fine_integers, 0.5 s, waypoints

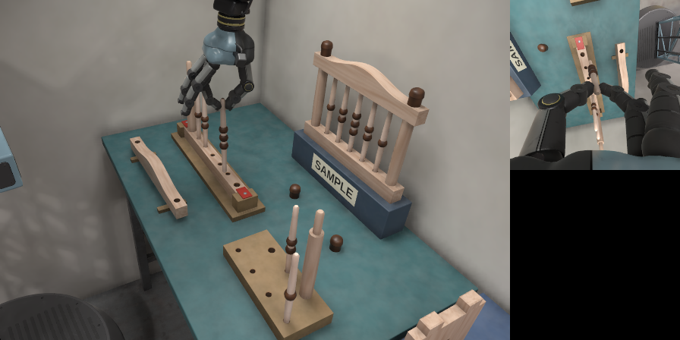R 631 -158 301, -8 2 -100, -93 35 8, 4, tips 0 -12 174, 30 95 176, 0 15 176, -30 95 176. Base. Camera 145 -923 758, 49 64 -59, 81 -59 4
63120,-15810,30055,17603,-25343,-1002,425,0,-1238,17416,3034,9488,17633,0,1517,17643,-3035,9484,17606,0,0,0

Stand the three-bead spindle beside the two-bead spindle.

67236,-2873,29113,20426,-23117,-1086,0,0,1863,15477,3034,9473,17644,0,-3286,14440,-3034,9443,17624,-4,0,2
